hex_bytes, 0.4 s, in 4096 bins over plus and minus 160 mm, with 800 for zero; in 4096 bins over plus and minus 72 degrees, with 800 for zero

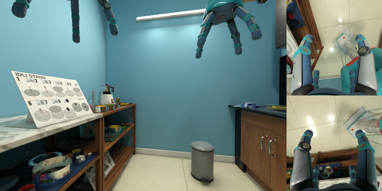R 201 -121 323, 0 100 0, -91 0 -41, 126, tips 0 -73 123, 72 0 123, 0 72 123, -72 0 123. L -126 -130 226, 0 100 -1, 91 0 41, 126, tips 0 73 123, 73 0 123, 0 -73 123, -73 0 123. Base. Head -24 1. Camera 158, 0 1 100, 100 0 0

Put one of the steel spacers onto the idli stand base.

80B8077FF8008008000008008008008008008008008008008008008007EB7FC7F88008008000008008008008008008008008008008008008009597F9832800800
